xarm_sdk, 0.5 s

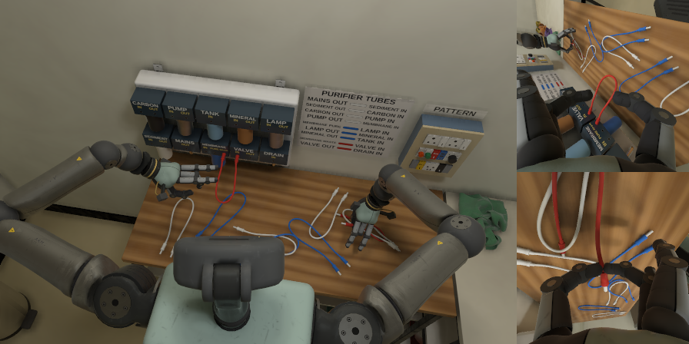R 533 -317 85, -12 23 -97, -99 -9 10, 0, tips 0 -10 129, 23 78 145, 0 8 130, -23 75 146. L 460 203 302, 8 -73 -68, -20 66 -73, 27, tips 0 23 129, 23 -101 131, 0 -22 131, -23 -101 131. Base. Camera -131 -68 1329, 56 8 -83, 16 -99 2
right.set_servo_cartesian([532.7, -317.1, 85.4, 174.0, 13.6, -86.3])
right.set_gripper_position(1)
right.move_thumb(0.0, -9.7, 128.8)
right.move_index(23.0, 78.3, 145.1)
right.move_middle(0.0, 8.1, 129.6)
right.move_ring(-23.0, 75.0, 145.9)
left.set_servo_cartesian([459.7, 203.4, 302.0, -133.1, -5.1, -168.8])
left.set_gripper_position(181)
left.move_thumb(0.0, 22.9, 128.8)
left.move_index(23.0, -100.9, 130.8)
left.move_middle(0.0, -21.7, 130.8)
left.move_ring(-23.0, -100.9, 130.7)
base.move(0.0, 0.0, 0.0)

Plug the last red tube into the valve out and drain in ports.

right.set_servo_cartesian([532.0, -296.1, 201.4, 173.7, 13.6, -86.2])
right.set_gripper_position(0)
right.move_thumb(0.0, 10.5, 113.0)
right.move_index(23.0, 77.5, 145.0)
right.move_middle(0.0, -20.8, 104.8)
right.move_ring(-23.0, 76.0, 145.9)
left.set_servo_cartesian([475.5, 111.8, 277.0, -131.4, -19.3, -161.2])
left.set_gripper_position(186)
left.move_thumb(0.0, 23.5, 128.9)
left.move_index(23.0, -103.2, 128.9)
left.move_middle(0.0, -21.6, 130.8)
left.move_ring(-23.0, -103.2, 128.9)
base.move(-0.2, 0.0, 0.0)
